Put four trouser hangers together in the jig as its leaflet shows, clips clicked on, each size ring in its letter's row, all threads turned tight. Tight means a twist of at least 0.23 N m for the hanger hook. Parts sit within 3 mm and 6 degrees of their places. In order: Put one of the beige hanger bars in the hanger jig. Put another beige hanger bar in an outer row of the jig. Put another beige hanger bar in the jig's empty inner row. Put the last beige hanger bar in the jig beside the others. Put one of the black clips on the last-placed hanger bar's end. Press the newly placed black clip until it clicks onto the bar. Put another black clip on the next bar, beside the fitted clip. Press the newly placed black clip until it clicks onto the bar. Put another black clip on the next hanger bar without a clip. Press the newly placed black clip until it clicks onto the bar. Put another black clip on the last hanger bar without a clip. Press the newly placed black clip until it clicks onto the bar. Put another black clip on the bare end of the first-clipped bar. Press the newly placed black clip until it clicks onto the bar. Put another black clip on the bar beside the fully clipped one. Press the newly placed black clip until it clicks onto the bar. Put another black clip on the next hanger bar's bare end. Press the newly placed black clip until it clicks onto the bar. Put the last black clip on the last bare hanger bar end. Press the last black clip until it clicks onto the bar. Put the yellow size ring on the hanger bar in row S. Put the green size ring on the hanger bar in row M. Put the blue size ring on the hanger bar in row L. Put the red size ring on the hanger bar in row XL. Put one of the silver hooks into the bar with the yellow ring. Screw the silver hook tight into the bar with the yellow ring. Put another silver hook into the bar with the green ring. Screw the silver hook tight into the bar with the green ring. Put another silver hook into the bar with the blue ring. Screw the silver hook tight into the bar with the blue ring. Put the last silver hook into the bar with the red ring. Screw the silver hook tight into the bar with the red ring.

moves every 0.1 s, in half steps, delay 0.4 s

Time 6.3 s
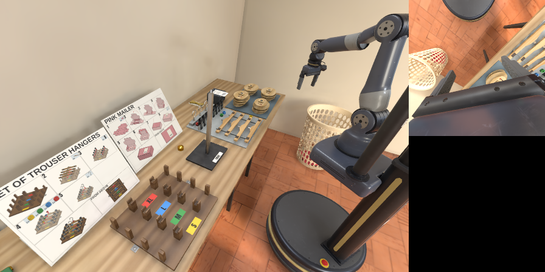C538 R659626543501600499411500454110e685532471

hold
R500494500
R500480500e500482500
R501462498e500464500
R503452499e501456498
R503452499e501458498
R501458498e500458500
R501472498e498462504
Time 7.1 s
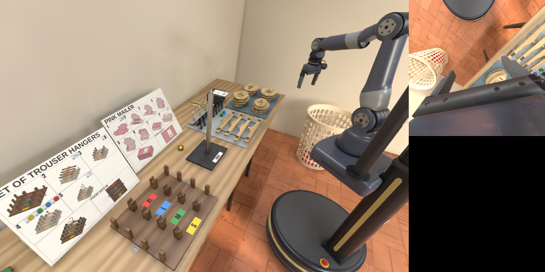C538 R659621543501600499411500454110e685528471

hold
R502498501
hold
hold
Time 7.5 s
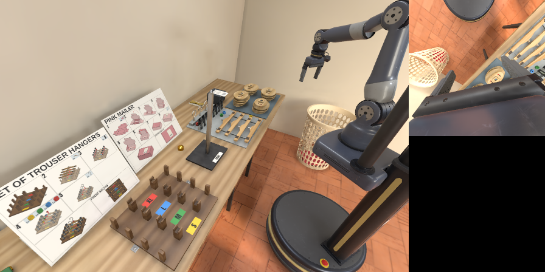C538 R659613543501600499411500454110e685519471

hold
B500501500
B502506503
B506514507
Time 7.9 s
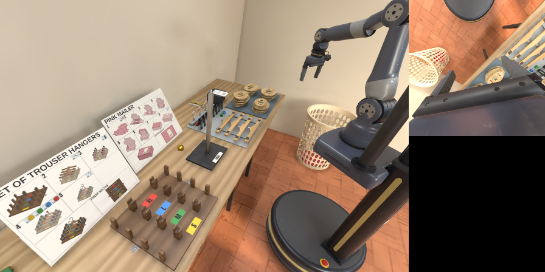C538 R659612543501600499411500454110e685519471

B510523510
B513531514
B515540518
B517546521
B520553524
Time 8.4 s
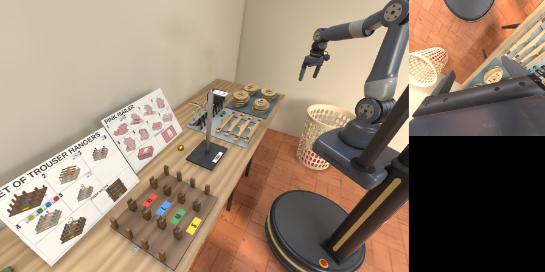C538 R654612542500600499412500453110e678519470

B522556526
B524560527
B524563528
B524564529
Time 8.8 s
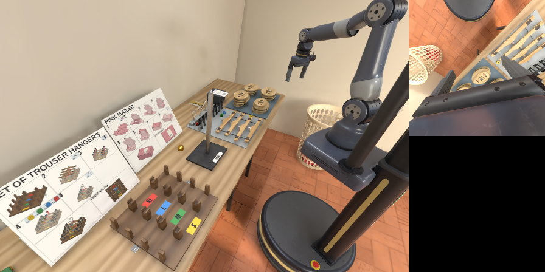C538 R629612537501600499415500448110e656519466

B524565529
B524563529
B524562528
B522557526
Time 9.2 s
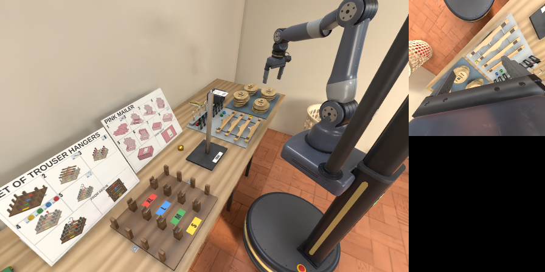C538 R592613527501600499419500441110e624519458

B520552524
B518547521
B516539517
B513532514
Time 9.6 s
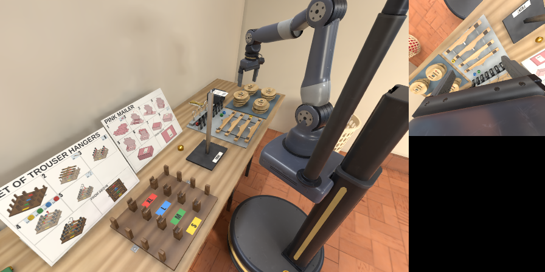C538 R556612513501600499425500434110e595519448

B509523511
B505514507
B502506503
hold
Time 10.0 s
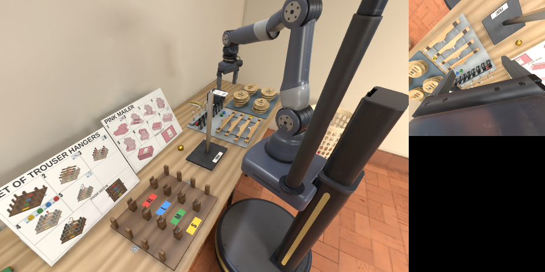C538 R531612502501600500429500430110e575519440

hold
hold
hold
R506508507503512499497
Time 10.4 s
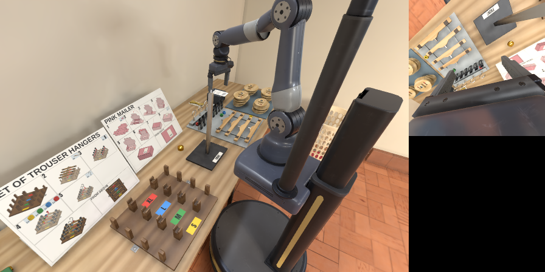C538 R524612498501600499430500429110e571519438

R511520515503526497490
R516534524506542496500
R520542530509556495493
R523548533509564493500
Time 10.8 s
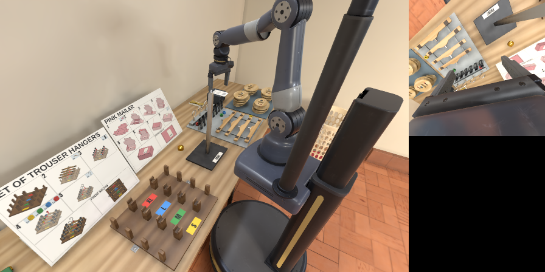C538 R525613499501600500427501431109e571519438

R524550536509564493493
R524550536509566493500
R525548534509566493493
R525548534509566493500
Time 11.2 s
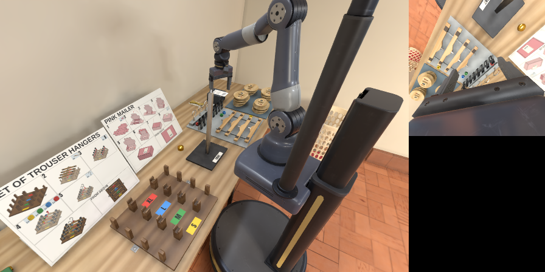C538 R528622505506600504407507463093e568521444

R525548534511564494493
R524548532511564494500
R524550532509566493493
R523550533509566493500
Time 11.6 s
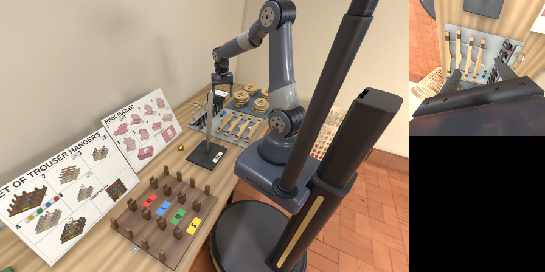C538 R533633513515599506402514513080e563526453

R525550532509566493493
R525548532511566494500
R524548532511564494493
R522550531509564493500
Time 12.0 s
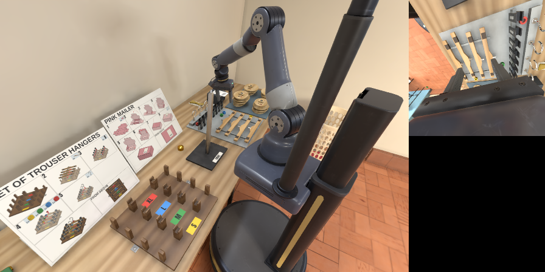C538 R538644520523597504420516558066e559532463

R523550529509566493493
R523548529509564493500
R521544528509560493496
R517536522509550495500
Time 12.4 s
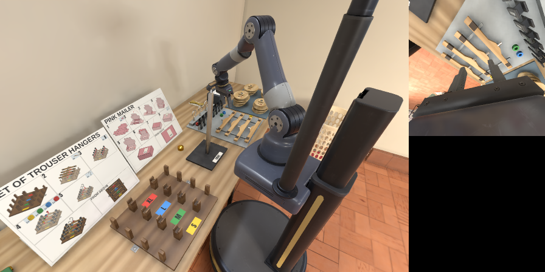C538 R543655527529596499458514590052e556541474

R513528516508538497500
R510522513505530498500
R510520513503526497495
R511520511503524497500
